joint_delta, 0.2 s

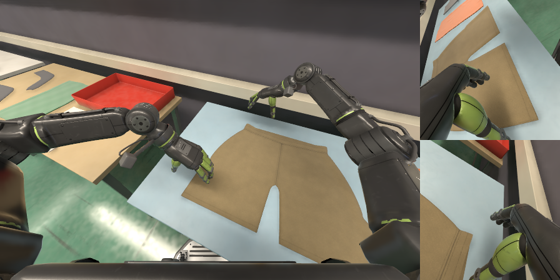R joints 76 36 -60 58 90 -71 -37, 643 -240 966, 0 0 -100, 62 78 0, 96, tips 15 -12 123, 21 106 124, 4 106 125, -13 107 122, -28 104 102. L joints 88 47 -90 124 109 -58 -36, 320 64 961, 0 0 -100, 29 96 0, 96, tips 15 12 123, 21 -106 124, 4 -106 125, -13 -107 122, -28 -104 102. Torso joints 410. Base. Head 0 49. Camera 107 1 1375, 66 0 -76, 0 -100 0

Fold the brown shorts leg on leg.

R498506501509500501503500t500500500i500500500m500500500r500500500 L502500500504497501506500 B515506526 E500500
